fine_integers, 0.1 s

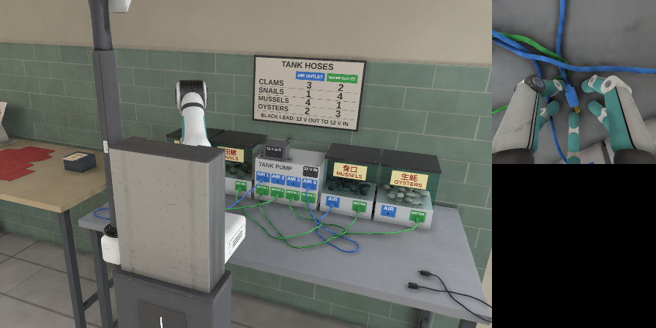R 564 308 15, 0 0 -100, 100 -7 0, 50, tips 0 -33 147, 31 -10 146, 20 26 147, -20 26 147, -31 -11 146. Base. Camera -838 -469 751, 88 32 -34, 35 -94 2
56360,30778,1479,-22957,-21423,-68,5018,0,-3344,14661,3127,-998,14640,1987,2630,14671,-1969,2632,14653,-3085,-1055,14637,0,0,0

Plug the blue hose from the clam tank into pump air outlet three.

56430,30725,1398,-22965,-21447,-97,4220,0,-2796,14663,2677,-848,14640,1587,2236,14674,-1669,2289,14655,-2684,-906,14637,10,-2,0
